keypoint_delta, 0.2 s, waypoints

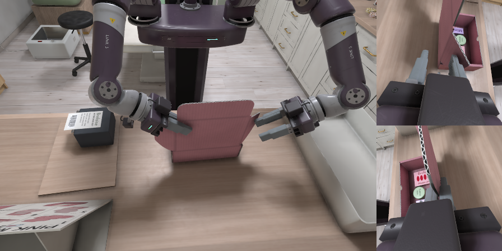R 13 440 373, 82 57 5, 6 0 -100, 8. L 233 455 388, -82 58 -3, -4 0 100, 44. Base. Camera 1446, 3 76 65, 100 -5 0

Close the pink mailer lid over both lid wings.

R501505502501499488499499504 L464500504499500514499500489 B501501500
